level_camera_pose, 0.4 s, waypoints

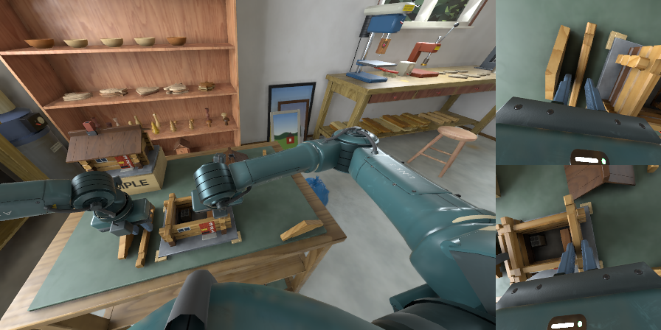R -82 394 291, -12 89 45, 97 0 25, 14. L -306 449 248, -4 98 17, 97 0 26, 27. Base. Camera 499, 0 64 77, 100 0 0
R480599323488589545597500525014 L423612312496598517597500526027 B500500500

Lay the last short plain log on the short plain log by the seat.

R480602323488589545597500525009 L424617312496599516597500526027
